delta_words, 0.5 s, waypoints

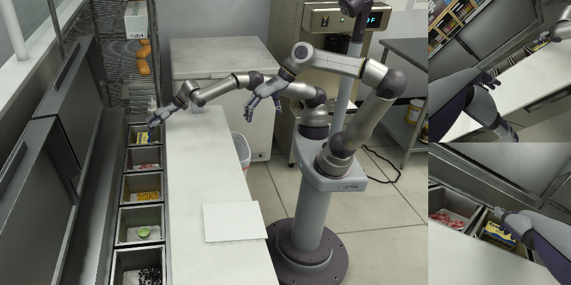R -244 901 1407, -12 98 -16, -99 -12 -1, 0, tips 70 106 88, 27 98 126, 6 103 133, -16 96 128. L 182 638 1124, 0 100 0, 97 0 24, 106, tips 17 12 136, 28 -115 137, 6 -116 138, -18 -116 134. Camera 1008, 0 56 83, 100 0 0

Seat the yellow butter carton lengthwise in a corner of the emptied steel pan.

R right 6 down 46 tipnear 3 tipright 5t500500500i500500500m500500500r500500500 L right 0
